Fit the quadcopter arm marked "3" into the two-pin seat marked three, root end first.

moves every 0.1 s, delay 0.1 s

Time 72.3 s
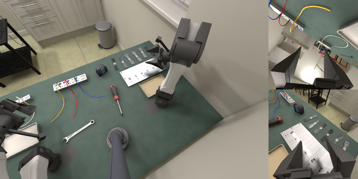C560 R522630382423558525512474596075 L380631295466556575424531443075

hold
R499501501502498498500
R498502502505496495500
R497504502508492492500
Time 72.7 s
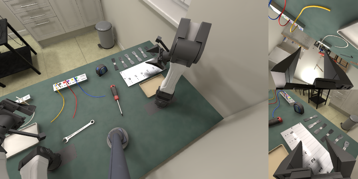C560 R522630382423558525512474596075 L380631295466556575424531443075

R495506501510488489500
R493505502514484486500
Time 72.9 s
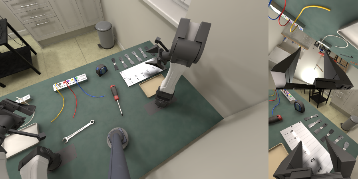C560 R521631382424560524507471595075 L380631295466556575424531443075

R491504502517481484500
R491501502519478482500
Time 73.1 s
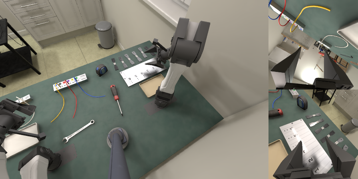C560 R520633382426564521495464593075 L380631295466556575424531443075

R491497501519475481500
R491495505522474480500
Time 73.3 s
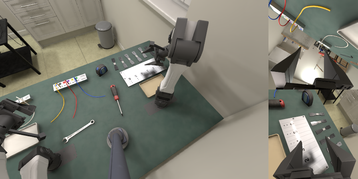C560 R518634382431570518479456587075 L380631295466556575424531443075

R491496508523473480493
R491499511523473481500
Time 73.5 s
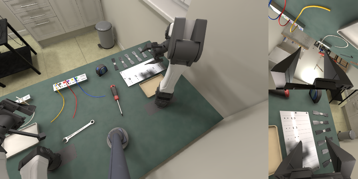C560 R516633382437576516458449575075 L380631295466556575424531443075

R491500514523473481494
R491502516522473482500
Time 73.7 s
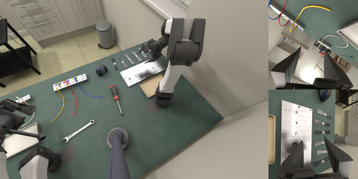C560 R514634384444581517440446559068 L380631295466556575424531443075

R490505517522473482493
R489508519523473482500
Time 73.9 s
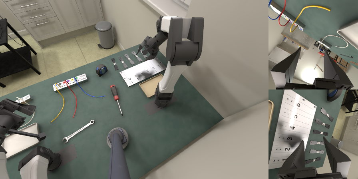C560 R512634386450585519425447539062 L380631295466556575424531443075

R487511520523474483493
R486515520521474483500
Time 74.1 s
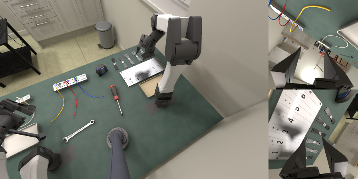C560 R510636388456587523414452517055 L380631295466556575424531443075

R485520517520475483493
R484523515519477484500
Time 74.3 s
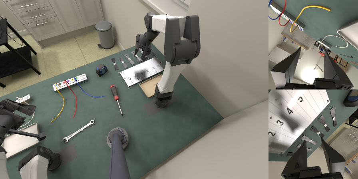C560 R507638392462588529408461495048 L380631295466556575424531443075

R484524515518479486494
R485523514515482488500
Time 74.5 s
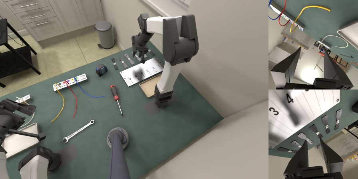C560 R504641395466587535407473476041 L380631295466556575424531443075

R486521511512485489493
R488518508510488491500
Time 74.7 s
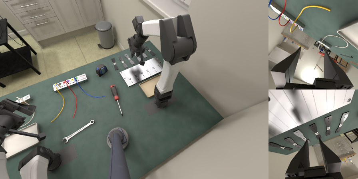C560 R501645398468586541409483463035 L380631295466556575424531443075

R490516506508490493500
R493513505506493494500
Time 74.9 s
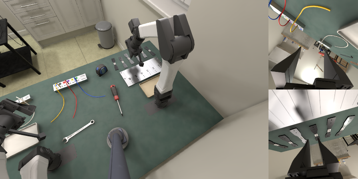C560 R498648400469584544412492454028 L380631295466556575424531443075

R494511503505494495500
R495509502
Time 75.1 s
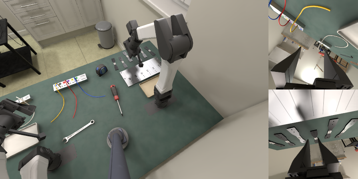C560 R497649401470583547414497450028 L380631295466556575424531443075

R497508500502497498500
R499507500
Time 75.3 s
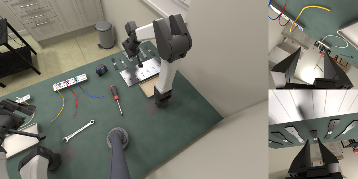C560 R496650402470582548415499447028 L380631295466556575424531443075

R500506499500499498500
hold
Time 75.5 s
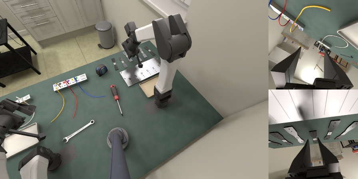C560 R495650402469582548416500446028 L380631295466556575424531443075

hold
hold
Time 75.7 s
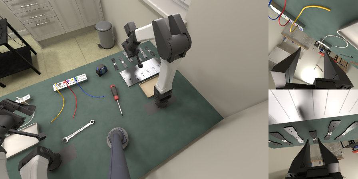C560 R495650402470582548415500447028 L380631295466556575424531443075

R497502506501500500500
R493499512502501502500
R488500517502501503500
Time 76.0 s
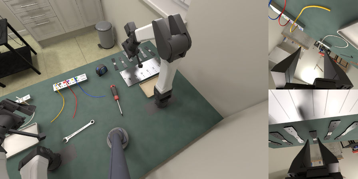C560 R495651402469582549415500447028 L380631295466556575424531443075

R483500520502501504500
R483503521502501504500
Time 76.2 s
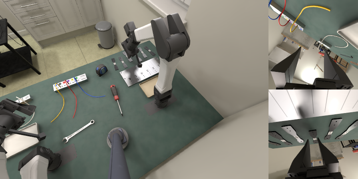C560 R494651404469581549415499447028 L380631295466556575424531443075

R484505519502501504500
R487506515
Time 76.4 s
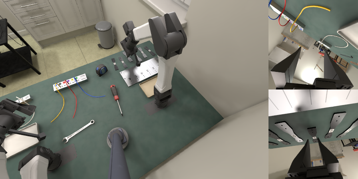C560 R491652407468580550415498448028 L380631295466556575424531443075

R490506510501500502500
R494508503500500501500
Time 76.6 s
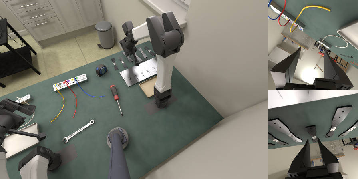C560 R490653410467580551414498449028 L380631295466556575424531443075

R496510498499500501500
R497509497
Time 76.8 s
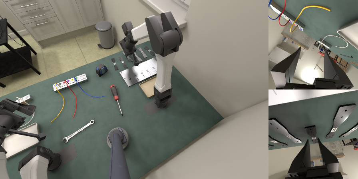C560 R489654411468580551414498449028 L380631295466556575424531443075

hold
R499508496498499500500
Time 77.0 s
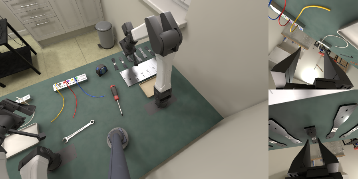C560 R489655411467579551414497449028 L380631295466556575424531443075

R498507496498499500472
R498507496
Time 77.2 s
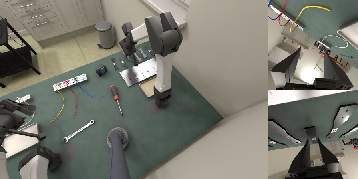C560 R489655411467579551414497449028 L380631295466556575424531443075

hold
hold
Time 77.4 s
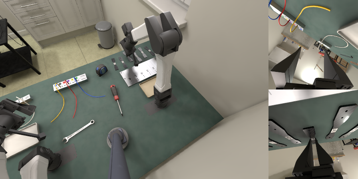C560 R489654411466579552414497449002 L380631295466556575424531443075

hold
hold
R504491493498500498528
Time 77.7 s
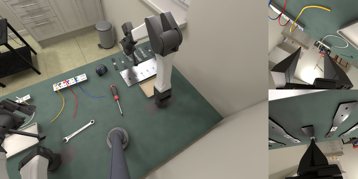C560 R488654411466578552414497449000 L380631295466556575424531443075

R507476490
R510476486
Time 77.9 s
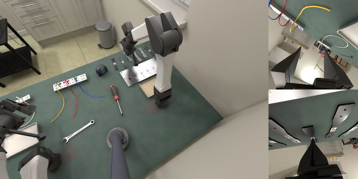C560 R490653410467580551414497449000 L380631295466556575424531443075

R509483487501499500500
R506491491
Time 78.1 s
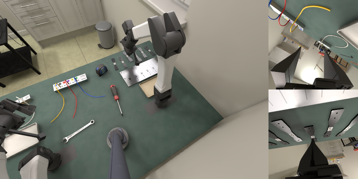C560 R491650407468581549414497449000 L380631295466556575424531443075

R504496494500500500500
hold
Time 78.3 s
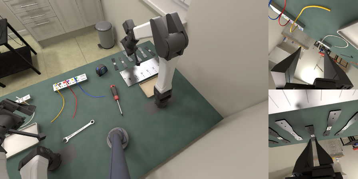C560 R492649406468580550414497449024 L380631295466556575424531443075

hold
hold
R497501507501500501500
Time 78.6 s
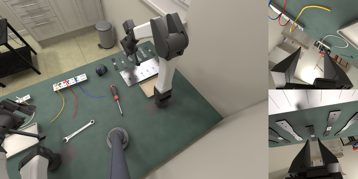C560 R492649406468581550414497449028 L380631295466556575424531443075

R493505516502499501500
R492510520502500501500
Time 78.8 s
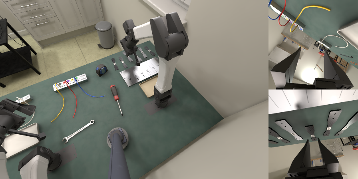C560 R492649407467580550414497449028 L380631295466556575424531443075

R494514518502500501500
R498516509500500501500
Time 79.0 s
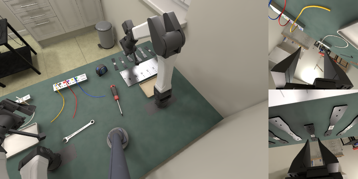C560 R490651410467580551414498448028 L380631295466556575424531443075

R500516503499500500500
R501512499
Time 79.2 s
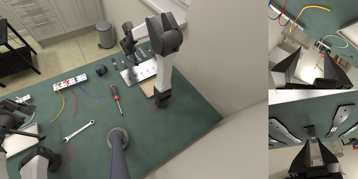C560 R490654411467580551414497448028 L380631295466556575424531443075

hold
hold
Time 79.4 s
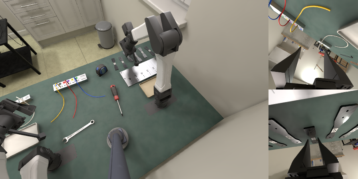C560 R490655411467579551414498448028 L380631295466556575424531443075

R502507498499500500472
hold
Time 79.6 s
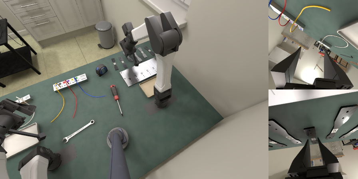C560 R490655411467579551414498448024 L380631295466556575424531443075

hold
hold
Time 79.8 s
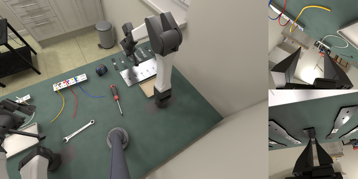C560 R490655411467579551414498448013 L380631295466556575424531443075

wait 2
R502495499
R503485498500500500500
R509480489499500500500
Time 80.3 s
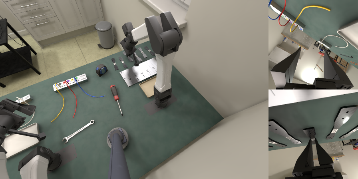C560 R490655411467580551414497448013 L380631295466556575424531443075

R515477481500500500500
R524476474501501501500
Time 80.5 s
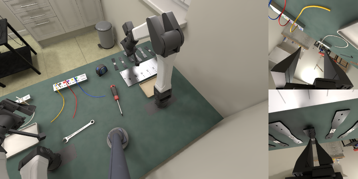C560 R492652408468581549414497449013 L380631295466556575424531443075

R530480468501502501500
R535488462500502500500
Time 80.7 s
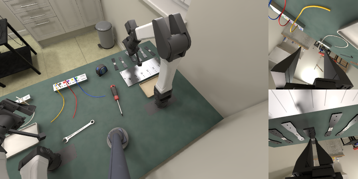C560 R495648405468580550414497449013 L380631295466556575424531443075

R536494459
R536498459499501500500
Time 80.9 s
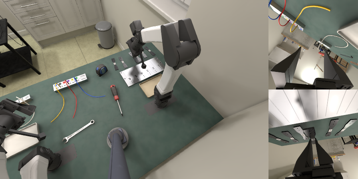C560 R503645397469580552413498451013 L380631295466556575424531443075

R536499462500502500500
R532502467
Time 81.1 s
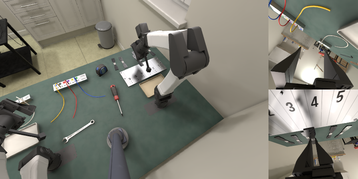C560 R510644389469580552412498452013 L380631295466556575424531443075

R527504471499501500500
R521507475
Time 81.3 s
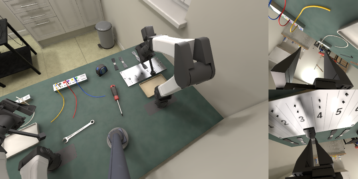C560 R516644384470579553412498453013 L380631295466556575424531443075

R517509479
R511510487501500501500
